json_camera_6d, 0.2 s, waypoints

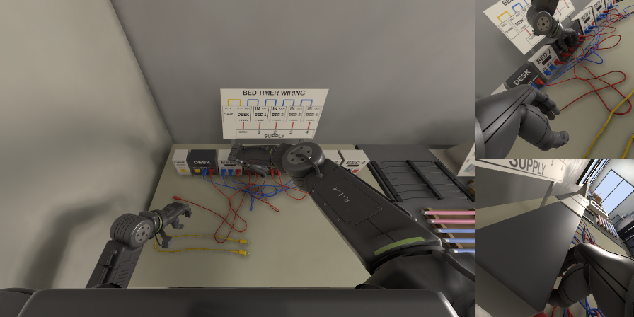R 97 64 783, 0 52 85, 100 -3 3, 29, tips 13 20 105, 18 59 105, 3 63 105, -11 59 102, -23 61 92. L -190 223 572, 13 67 74, -34 73 -60, 28, tips 13 -19 104, 17 -60 105, 3 -59 105, -11 -60 102, -23 -62 91. Base. Head 0 50. Camera 703, 0 -64 -77
{"right": {"position": [0.097, 0.064, 0.783], "rotation": [-0.041, -0.853, 0.520, 0.999, -0.032, 0.025], "gripper": 0.029, "thumb": [0.013, 0.020, 0.105], "index": [0.018, 0.059, 0.105], "middle": [0.003, 0.063, 0.105], "ring": [-0.011, 0.059, 0.102], "little": [-0.023, 0.061, 0.092]}, "left": {"position": [-0.190, 0.223, 0.572], "rotation": [0.932, 0.170, -0.320, -0.338, 0.727, -0.597], "gripper": 0.028, "thumb": [0.013, -0.019, 0.104], "index": [0.017, -0.060, 0.105], "middle": [0.003, -0.059, 0.105], "ring": [-0.011, -0.060, 0.102], "little": [-0.023, -0.062, 0.091]}, "base": [0.000, 0.000, 0.000], "head": [0.001, 0.878]}

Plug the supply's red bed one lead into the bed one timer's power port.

{"right": {"position": [0.097, 0.061, 0.757], "rotation": [-0.042, -0.854, 0.518, 0.999, -0.033, 0.026], "gripper": 0.026, "thumb": [0.013, 0.020, 0.104], "index": [0.018, 0.059, 0.105], "middle": [0.003, 0.060, 0.105], "ring": [-0.011, 0.059, 0.102], "little": [-0.023, 0.059, 0.092]}, "left": {"position": [-0.191, 0.223, 0.572], "rotation": [0.932, 0.171, -0.320, -0.338, 0.727, -0.597], "gripper": 0.028, "thumb": [0.013, -0.019, 0.104], "index": [0.018, -0.060, 0.105], "middle": [0.003, -0.059, 0.105], "ring": [-0.011, -0.060, 0.102], "little": [-0.023, -0.062, 0.091]}, "base": [0.000, 0.000, 0.000], "head": [0.000, 0.878]}
